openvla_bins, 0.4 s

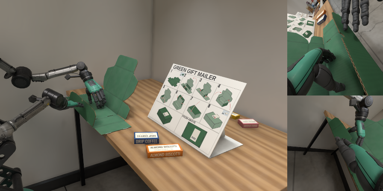R -364 118 1106, 1 86 52, 9 -51 85, 28, tips 55 104 74, 27 144 97, 3 151 105, -28 144 97, -40 122 87. L -276 48 1300, 9 92 39, -64 -24 73, 81, tips 14 2 124, 20 -94 125, 4 -93 126, -13 -95 122, -28 -96 107. Base. Camera 1265, 1 -95 -32

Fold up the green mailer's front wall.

120 123 90 125 136 132 80 128 128 128 128 128 128 129 129 128 133 129 128 128 128 128 128 128 128 128 128 128 173 128 127 128 128 129 128 128 128 128 128 128 128 128 128 128 128 128 128
